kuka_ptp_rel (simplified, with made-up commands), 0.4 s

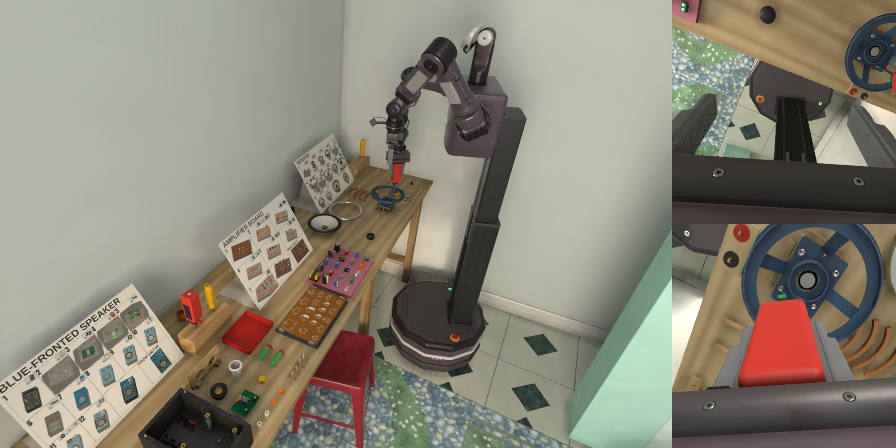R joints 88 44 -120 123 -64 -17 -121, 324 -169 1001, -1 -1 -100, 96 28 -1, 42. L joints 148 16 -135 129 -38 30 -166, 361 79 1212, 0 0 -100, 0 -100 0, 110. Torso joints 927. Base. Camera 354 1723 1964, 12 -82 -57, -99 -16 3

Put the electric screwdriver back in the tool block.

R: PTP_REL {A1 8.61, A2 3.03, A3 5.30, A4 7.40, A5 -7.97, A6 8.93, A7 21.18}
R: GRIP(29.7)
L: PTP_REL {A1 0.12, A2 0.05, A3 0.02, A4 -0.06, A5 -0.03, A6 0.19, A7 -0.06}
SET_torso({t1 -1.0})
